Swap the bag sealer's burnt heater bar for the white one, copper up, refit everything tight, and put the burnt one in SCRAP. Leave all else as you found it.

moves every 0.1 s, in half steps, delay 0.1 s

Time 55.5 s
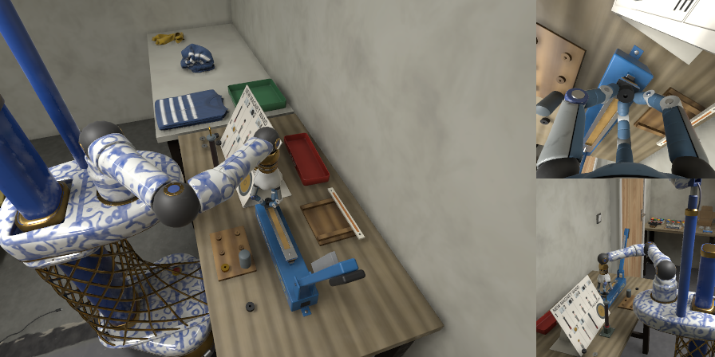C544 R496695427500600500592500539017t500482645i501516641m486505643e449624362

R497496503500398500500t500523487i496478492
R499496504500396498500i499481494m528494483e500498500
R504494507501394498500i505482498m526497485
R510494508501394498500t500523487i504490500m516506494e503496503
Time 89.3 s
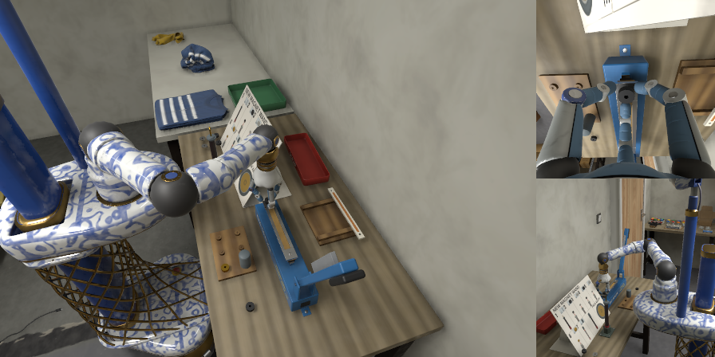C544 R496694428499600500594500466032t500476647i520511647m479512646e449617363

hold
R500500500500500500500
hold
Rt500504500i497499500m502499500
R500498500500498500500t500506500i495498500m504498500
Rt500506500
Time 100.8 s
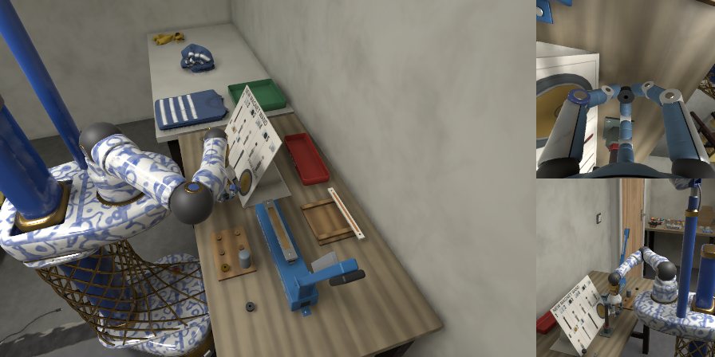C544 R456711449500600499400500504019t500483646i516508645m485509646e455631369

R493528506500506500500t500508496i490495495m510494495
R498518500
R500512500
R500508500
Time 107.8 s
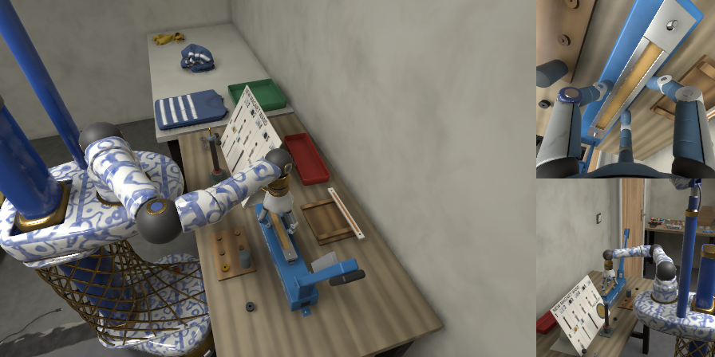C544 R504697406500600500596500529056t500472648i534520647m465521647e441629354

Rt500504498
Rt500503497i498497500
R500498500t500501498
R500494500498500500500t500502497i499497500m500498500
R500488500
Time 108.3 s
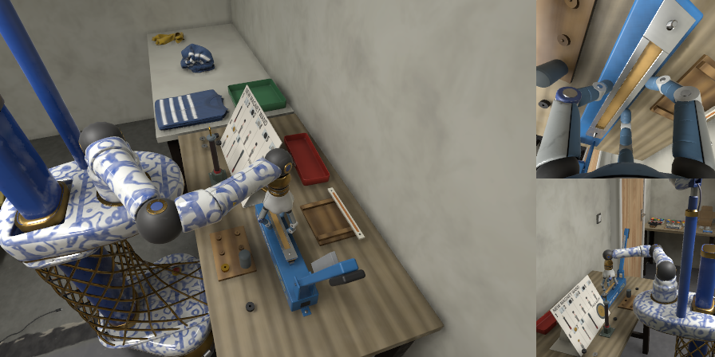C544 R504697405500600500596500529056t500471646i534520647m466520648e441629354

R500484500498500499500
R500482500498500499500
R500480500
R500480500
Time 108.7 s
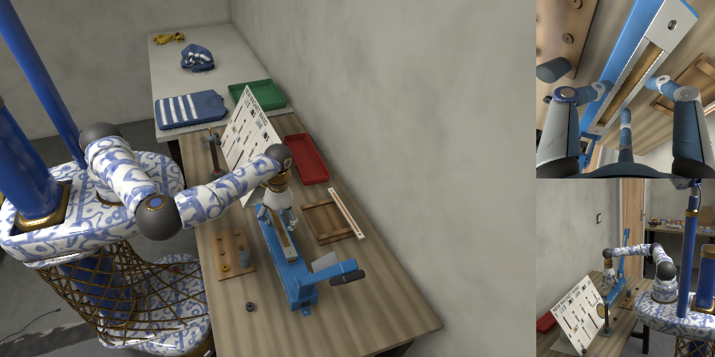C544 R504694405501600498596500529056t500471645i534519647m466520648e441626355

R500484500t500502502
Rt500503502
R500498500
Rt500504501
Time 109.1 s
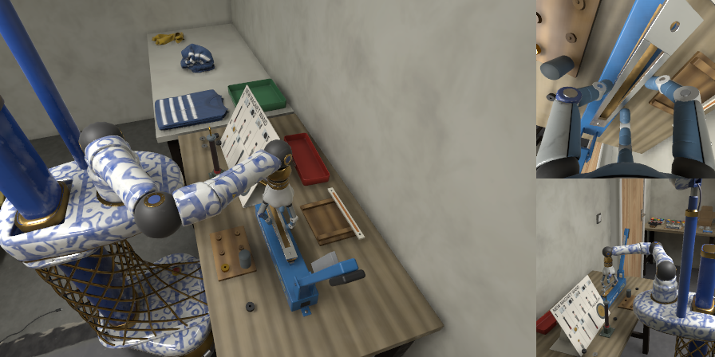C544 R504691405501600498596500529055t500471647i534519647m466519648e441624355

hold
Rt500505499
R498500500499500496500
R498502500498500492500
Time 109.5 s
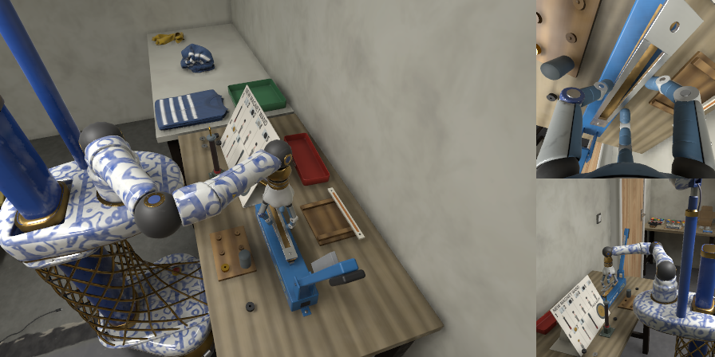C544 R504691405501600498596500529055t500472648i533520647m466519648e441624355

R498504500498500490500e491508490
R500504502497500488500
R500504500497500488500
R498504500498500490500
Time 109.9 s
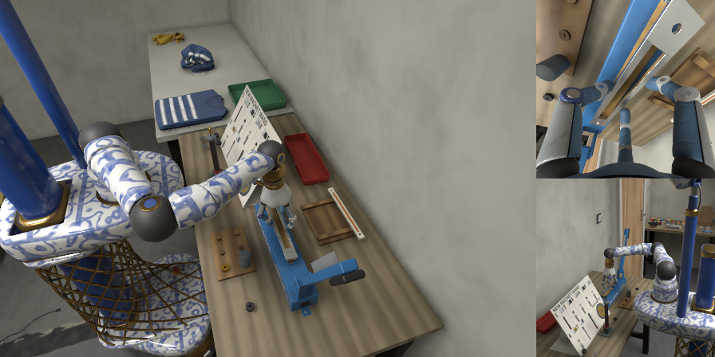C544 R504692406509599495596493529055t500472648i533521647m466519648e439625353

R498504500498500490500
R500504500498500490500
R498500500497500495500
R500496500
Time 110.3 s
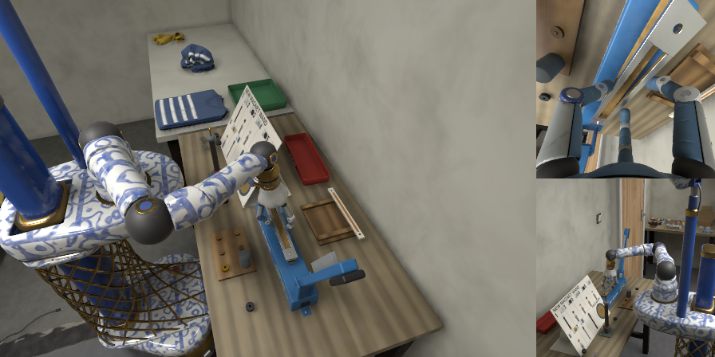C544 R504693406516599493595487528055t500472648i534521647m466519648e437625352

R500494500496500499500
R500494500495500497500
R500492500495498497500
R500492500496498499500
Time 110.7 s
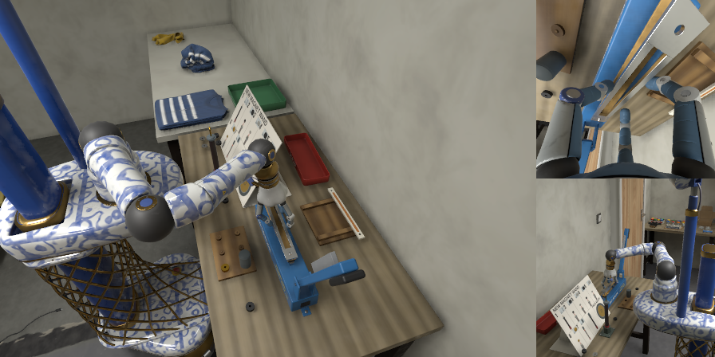C544 R504692405517598490595486529055t500472648i534521647m466519648e438624352

R500494502496500499500
R500494502496500499500
hold
hold
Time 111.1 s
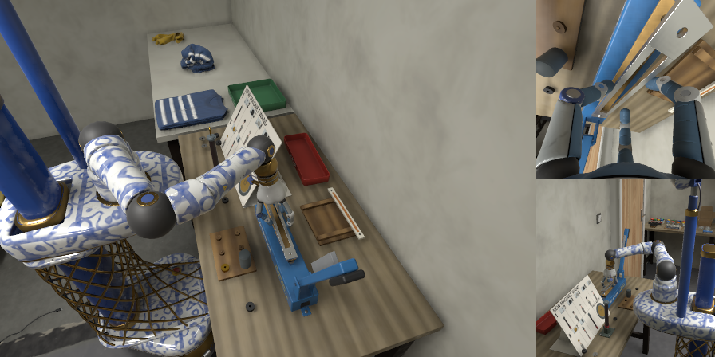C544 R504691406518597487595486529055t500472648i534521647m466519648e439622353

hold
R498502500499500494500
R498504500498500490500
R498506500497500488500
R498506500495500489500
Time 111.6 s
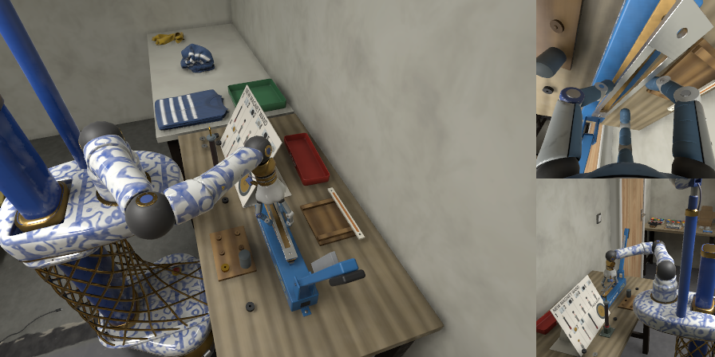C544 R504691406522597486594483529055t500472648i534521647m466519648e438622352

R500506500495500489500e495510495
R500504500497500488500
R500500500498500492500
R500496500497500497500
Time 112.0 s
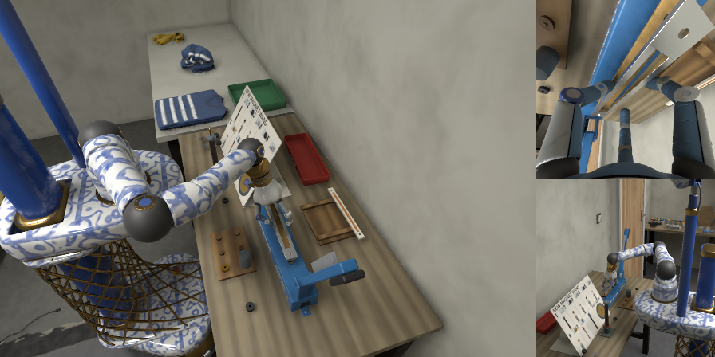C544 R504692406530594483593476529055t500472648i534521647m466519648e437623351

R500494502496498499500
R500492500494498499500
R500492500493500497500
R500494502495500497500
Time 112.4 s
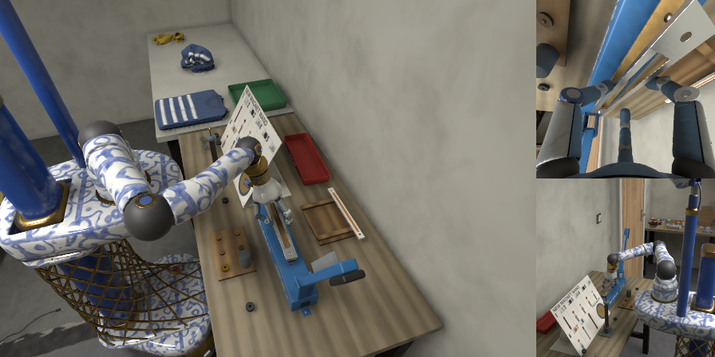C544 R504692406531593481592475530055t500472648i534521647m466519648e438622352

R500494502496498499500
R500494502
R500496500498500499500
hold
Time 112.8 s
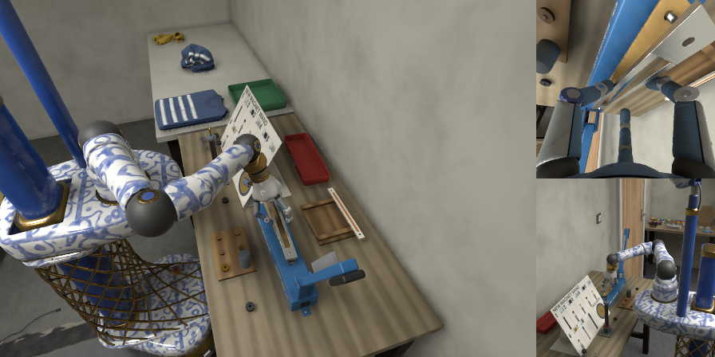C544 R504690406533592477592475531055t500472648i534521647m466519648e439620353

hold
R500502500499500496500
R498504500498500492500
R498504500498500490500
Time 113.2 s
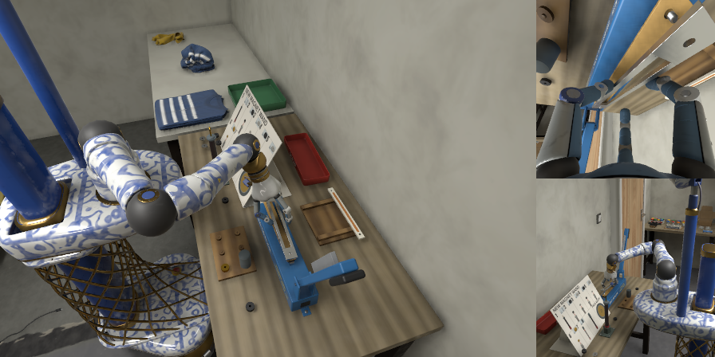C544 R504690406534591476591474531055t500472648i534521647m466519648e439620353

R498504500498500490500
R498504500498498490500
R498504500498498490500
R500504500498500490500
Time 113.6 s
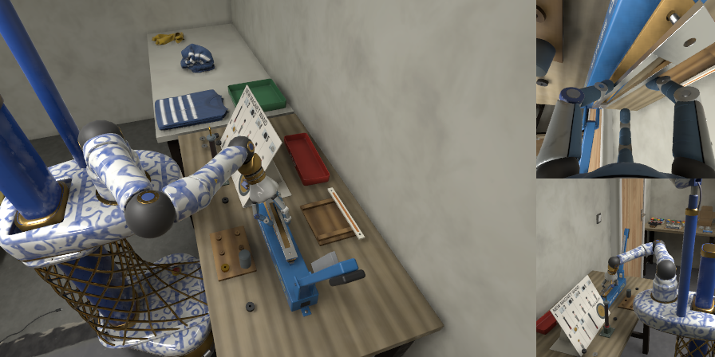C544 R503691406541588475589468531055t500472648i534521647m466519648e438621352

R500504500496500491500
R498500500
R498496500498500499500
R500494500496500499500
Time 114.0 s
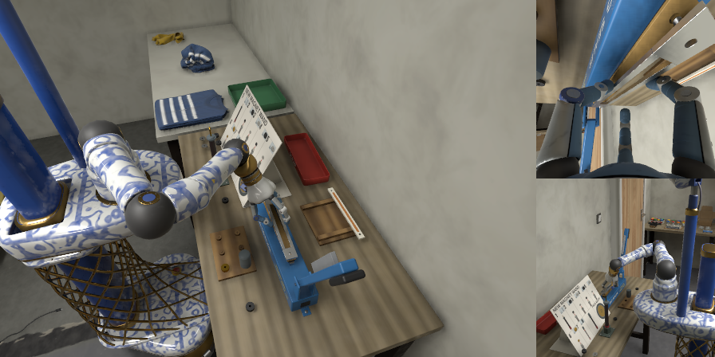C544 R503692406546585473587463532055t500472648i534521648m466519648e438621352

R500494500493500497500
R500492502493500497500
R500492502496498499500
R500494500496498499500
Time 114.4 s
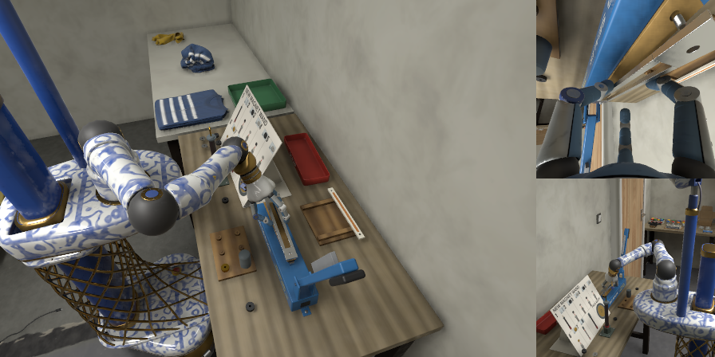C544 R503690406547583469587463533055t500472648i534521648m466519648e440620354

R500496500
R500498502498500499500
hold
R500498500
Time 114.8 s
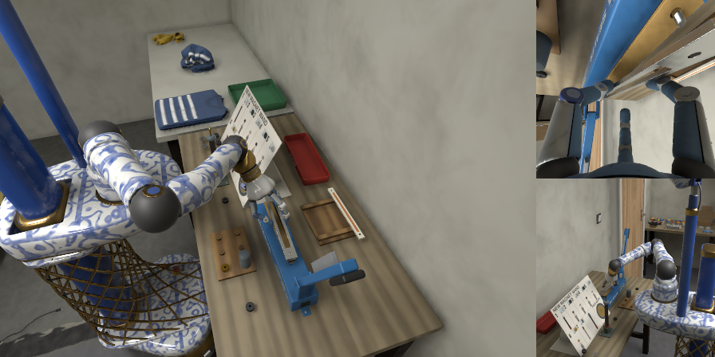C544 R503689406547582467587464534055t500472648i534521648m466519648e441619355

hold
hold
hold
R498502500499500496500
R498504500498500492500
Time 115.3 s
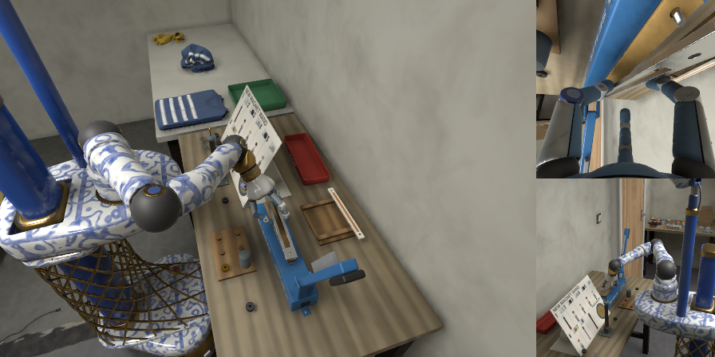C544 R503689406547582467587464534055t500472648i534521648m466519648e441619355

R498506500498500490500
R498506500497500488500e500516500
R498506500497500488500
R498504500497500488500
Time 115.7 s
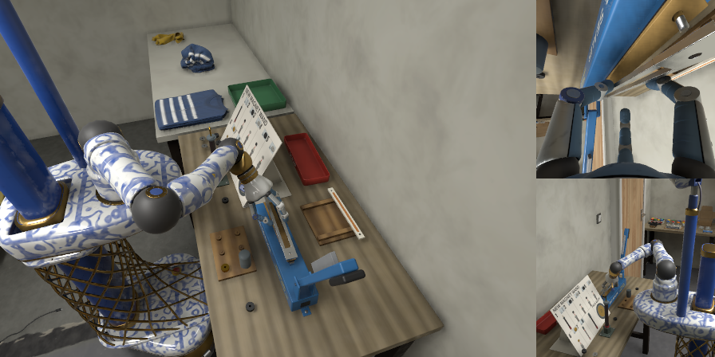C544 R503690406552578465585459534055t500472648i534521648m466519648e441621355

R498504500497500488500
R498504500498500490500
R500500500497500495500
R500498500495500497500
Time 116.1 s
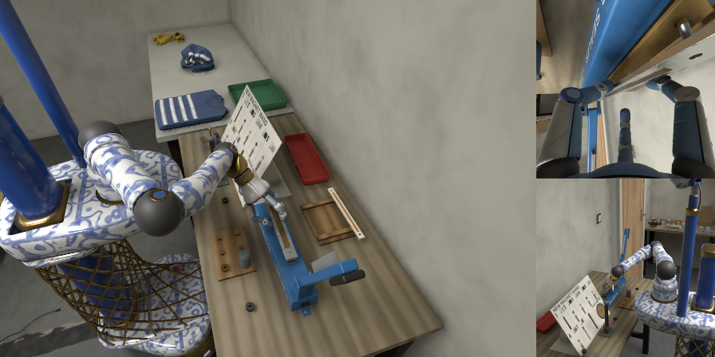C544 R502691406559572463581452534055t500472648i534521648m466519648e442623355

R500494502495500497500
R500492502494498499500
R500492502494498499500
R500492502495500497500t500499499e511480510
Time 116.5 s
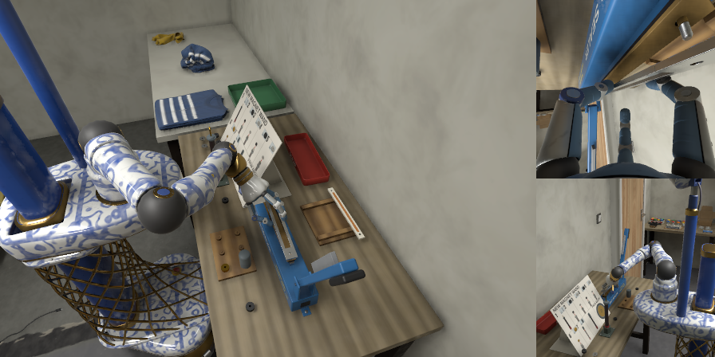C544 R502690406560570460580452536056t500472648i535521648m466519648e443622356

R500494502495500497500t500497498e514472515
R500496502e512474516
R500498500498500500500t500499499e506488509
Rt500501500
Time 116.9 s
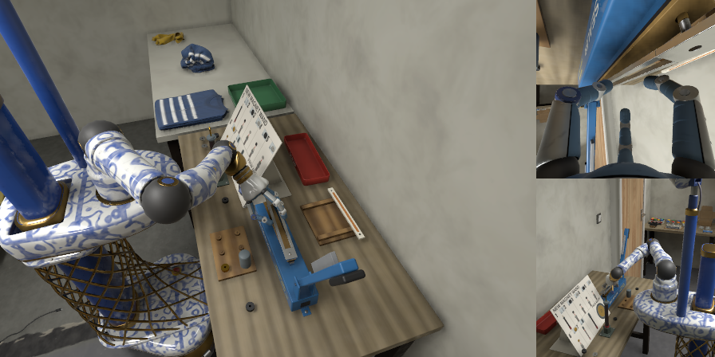C544 R503689406561567458579452538055t500470646i533518647m466519648e446617359

Rt500502501
hold
hold
hold
R500496500500500502500
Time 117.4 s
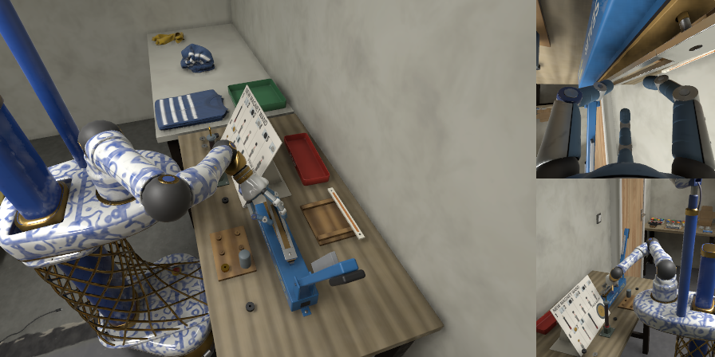C544 R503689406561567458579453538054t500472647i533517647m466519648e446617359

R500484498507500511500
R501474498515500519500
R503482497520500524500
R507492496521500528500
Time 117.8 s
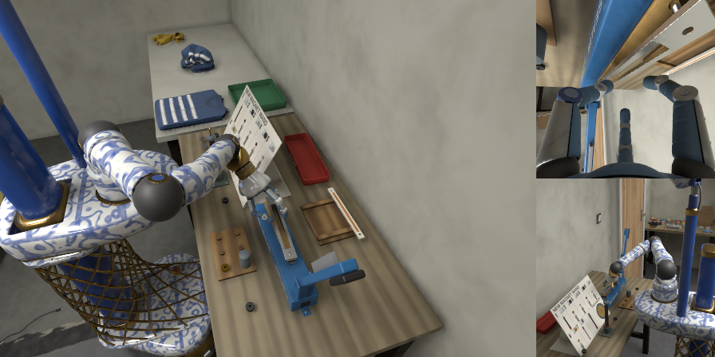C544 R503686406553576463584458535054t500472647i533517647m466519648e443614357

R507498496521498528500
R507500496523498527500e479510482
R507500496523500527500
R509502494523500527500
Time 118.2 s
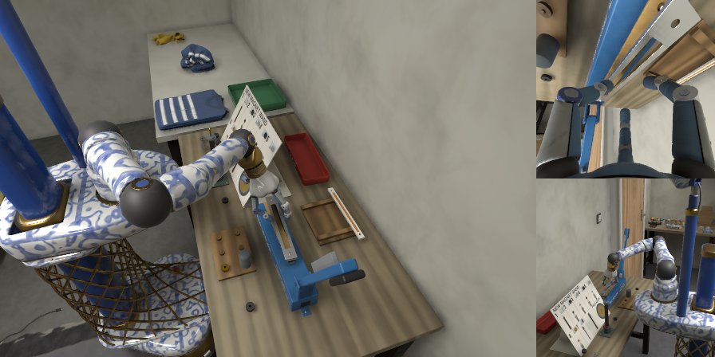C544 R504686406535591477591472529054t500472647i533517647m466519648e438613353

R509502496523500527500
R507502496523500527500
R505504497521500528500e509524504
R505506497521500528500
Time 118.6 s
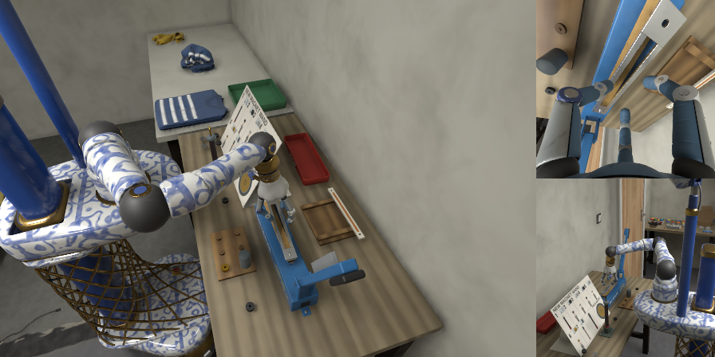C544 R505686406515599494596487526054t500472647i533517647m466519648e438616352

R503508497520500524500
R501508498515500519500
R500504498507500511500
hold
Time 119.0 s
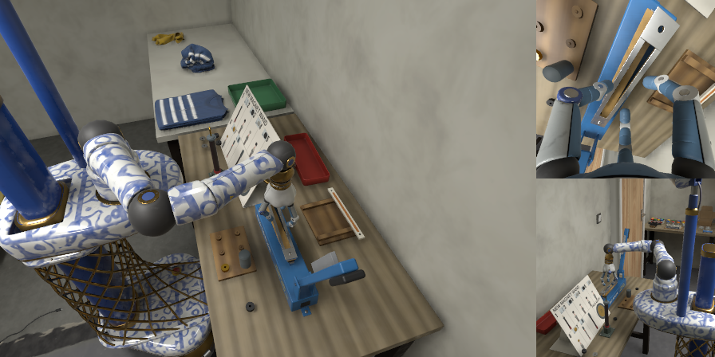C544 R505688405498600507597500525054t500472647i533517647m466519648e440621353

hold
Rt500494500i504504500m496503500
Ri506505501m495504500
Rt500494500
Ri506504500m495503500
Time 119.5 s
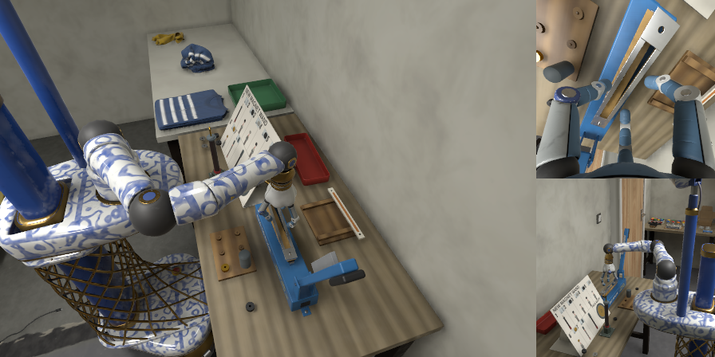C544 R505688405498600507597500525061t500467647i536520647m463521648e440621354

Rm495503500
Ri504503500m495503500
Ri505503499m496503499
Rm496503499
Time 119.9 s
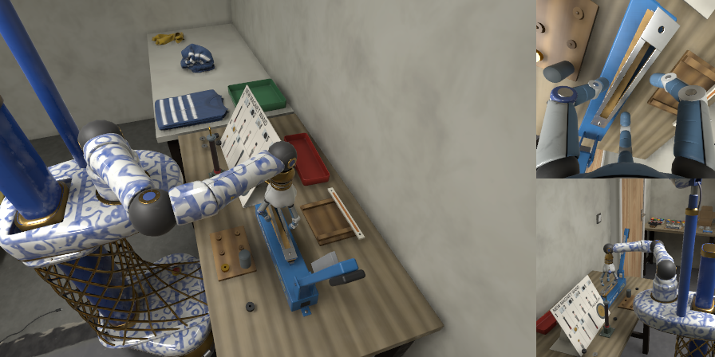C544 R505688405498600507597500525072t500465647i541524648m458524648e440621354

Ri504502499m496502499
hold
Ri502501500
hold
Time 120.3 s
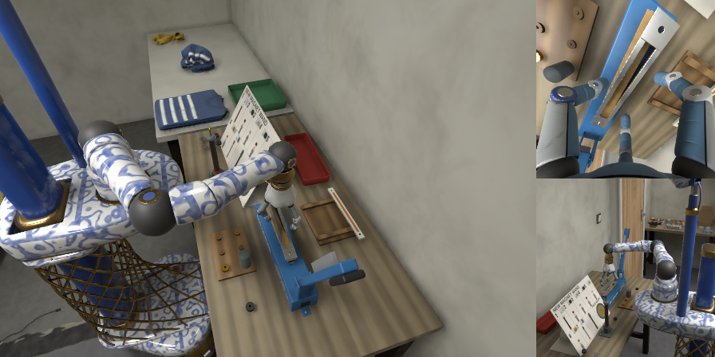C544 R505688405498600507597500525079t500465647i546527647m453527647e440621354

R502500500
R503508495
R504518491
R505524488
R504526491e500520498
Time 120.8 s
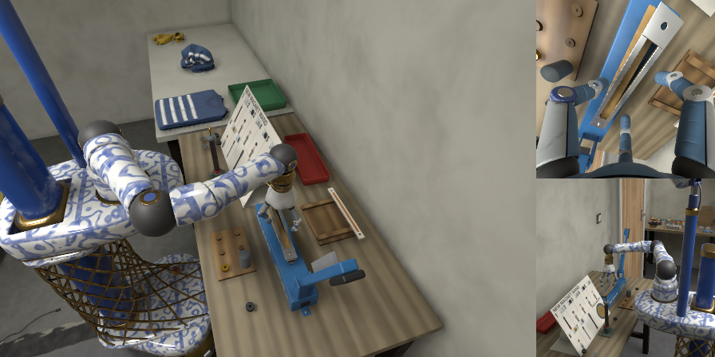C544 R506690404498600507597500525079t500465647i547527647m453527647e440622354

R501524496
R500518500
R500510500
hold
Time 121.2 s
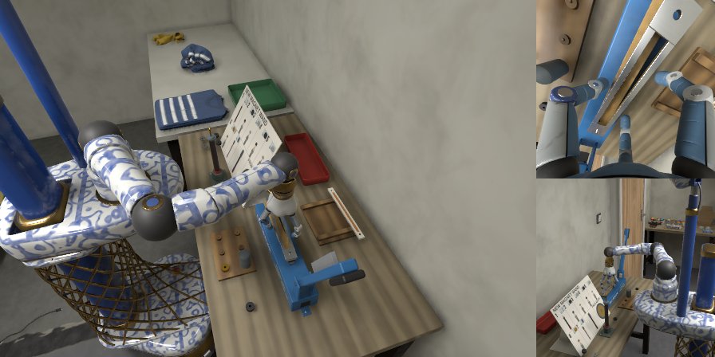C544 R506695403498600507597500525079t500465647i547527647m453527647e440625354

hold
hold
Rt500506500i493496500m507496500
hold
Rt500506500
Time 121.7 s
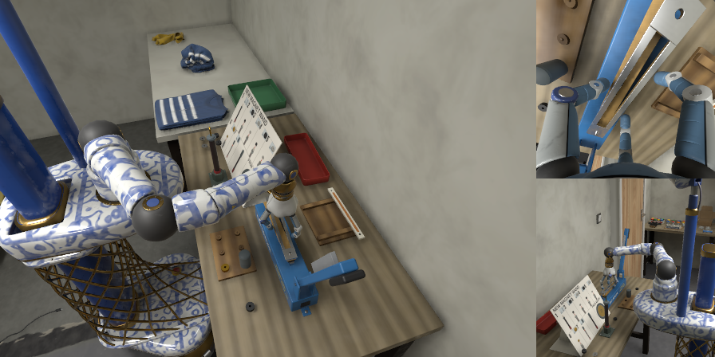C544 R506696403498600507597500525073t500467647i544525647m456525647e440625354

Ri494497500m505497500
Ri495497500m505497500
Ri495497500m505498500
Ri495497500m505498500
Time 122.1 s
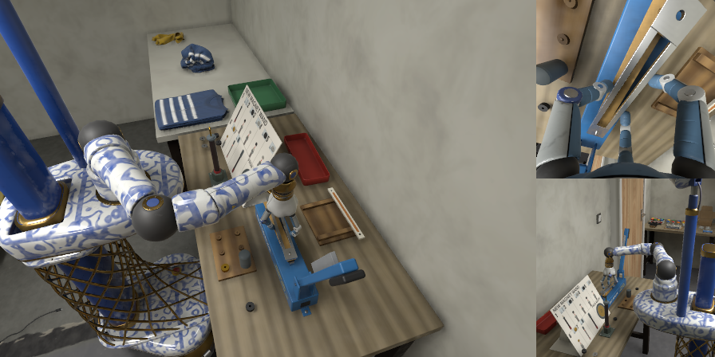C544 R506696403498600507597500525061t500471647i538522647m462522647e440625354

Rt500501499i495497500m504498500
Rt500502499i496497500m504497500
Rt500503498m504497500
Rt500504499m503496501
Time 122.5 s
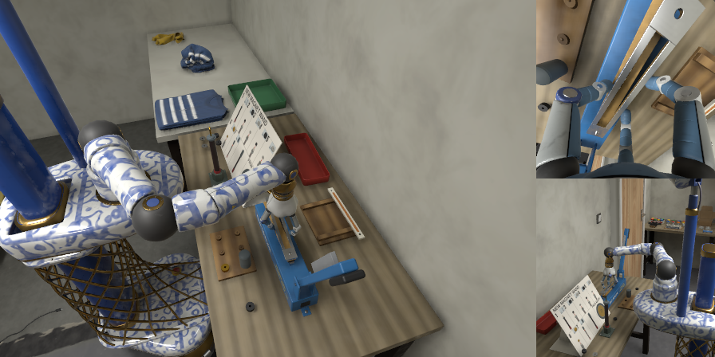C544 R506696403498600507597500525056t500471647i534520647m466520647e440625354

Rt500505499
hold
R500498500500500498500
R500496500498500499500
R500496500
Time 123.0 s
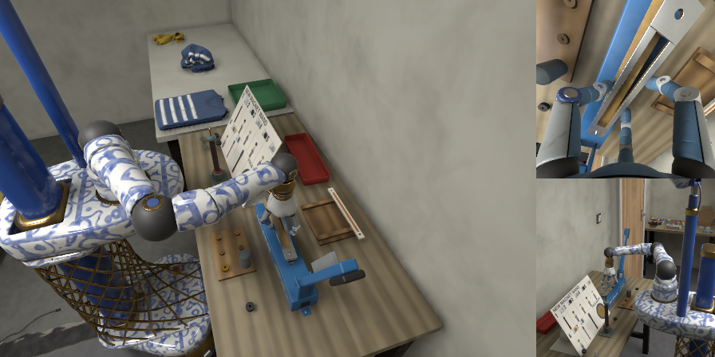C544 R506695403499600507597500525055t500471647i533520647m467520648e440625353

R500496502498500499500
R500494500496500499500
R498492500496500499500
R499492502496500499500
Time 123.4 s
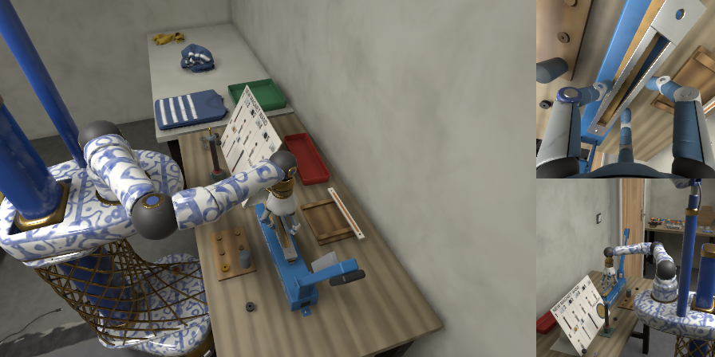C544 R506695403499600504597500525055t500471647i533520647m467520648e440624354

R500492502496500499500
R500492502496500499500
R500492500496500499500
R500492498
